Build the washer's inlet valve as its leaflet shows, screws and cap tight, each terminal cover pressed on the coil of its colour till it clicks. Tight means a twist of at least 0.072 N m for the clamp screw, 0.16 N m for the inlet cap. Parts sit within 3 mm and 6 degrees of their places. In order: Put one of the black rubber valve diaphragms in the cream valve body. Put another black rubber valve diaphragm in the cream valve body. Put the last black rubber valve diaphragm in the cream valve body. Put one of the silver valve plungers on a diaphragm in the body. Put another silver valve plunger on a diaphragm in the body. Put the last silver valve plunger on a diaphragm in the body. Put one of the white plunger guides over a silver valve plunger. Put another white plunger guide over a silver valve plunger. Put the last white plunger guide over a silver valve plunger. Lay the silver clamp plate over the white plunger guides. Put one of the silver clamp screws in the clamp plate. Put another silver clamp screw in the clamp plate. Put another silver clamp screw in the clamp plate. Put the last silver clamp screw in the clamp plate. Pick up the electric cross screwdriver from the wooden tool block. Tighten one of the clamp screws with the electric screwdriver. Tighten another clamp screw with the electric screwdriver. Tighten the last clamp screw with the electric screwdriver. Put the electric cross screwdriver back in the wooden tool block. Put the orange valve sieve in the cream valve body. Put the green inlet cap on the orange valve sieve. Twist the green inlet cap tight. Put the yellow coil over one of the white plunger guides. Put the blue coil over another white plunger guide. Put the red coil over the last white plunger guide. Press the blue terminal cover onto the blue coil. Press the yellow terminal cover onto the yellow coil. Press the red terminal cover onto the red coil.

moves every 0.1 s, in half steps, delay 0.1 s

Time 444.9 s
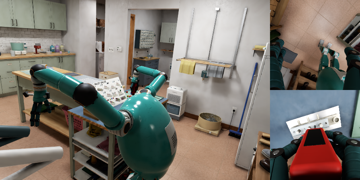C517 R507638704493600506557499582035t500474645i512526646m488527646e569588653 L391607467500600500503500600126t500575645i512426647m488426647e454561429

R501516503
hold
hold
hold
hold
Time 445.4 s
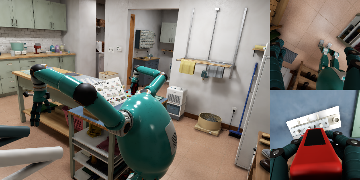C517 R507638704493600506557499582035t500474645i512526646m488527646e569588653 L391607467500600500503500600126t500575645i512426647m488426647e454561429

hold
hold
R500514500
hold
hold
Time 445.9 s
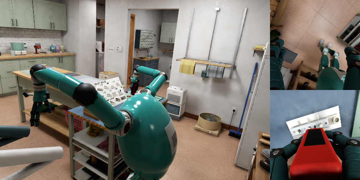C517 R507638704493600506557499582035t500474645i512526646m488527646e569588653 L391607467500600500503500600126t500575645i512426647m488426647e454561429

hold
hold
R501516503
hold
hold
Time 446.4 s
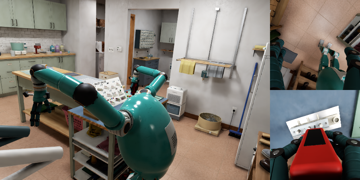C517 R507638704493600506557499582035t500474645i512526646m488527646e569588653 L391607467500600500503500600126t500575645i512426647m488426647e454561429

hold
hold
hold
hold
hold
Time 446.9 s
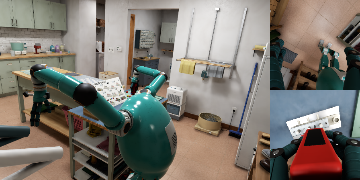C517 R507638704493600506557499582035t500474645i512526646m488527646e569588653 L391607467500600500503500600126t500575645i512426647m488426647e454561429

hold
hold
hold
hold
hold
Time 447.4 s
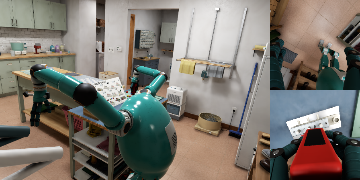C517 R507638704493600506557499582035t500474645i512526646m488527646e569588653 L391607467500600500503500600126t500575645i512426647m488426647e454561429

hold
hold
hold
hold
hold
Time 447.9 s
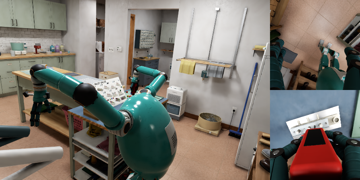C517 R507638704493600506557499582035t500474645i512526646m488527646e569588653 L391607467500600500503500600126t500575645i512426647m488426647e454561429

hold
hold
hold
hold
hold
